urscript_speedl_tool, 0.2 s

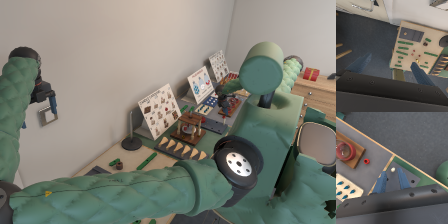R 507 917 1612, 36 93 9, 25 0 -97, 30. L -434 476 731, 0 100 0, 52 0 86, 110. Base. Camera 1051, 3 50 86, 100 -6 0

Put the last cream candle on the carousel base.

speedl(in_tool([-0.022, -0.005, 0.068, 0.02, 0.02, -0.01]), a=5) # right
rq_move(185) # right
speedl(in_tool([0.000, 0.000, 0.000, 0.00, 0.00, 0.00]), a=5) # left
rq_move(0) # left
set_base([0.000, 0.000, 0.00])
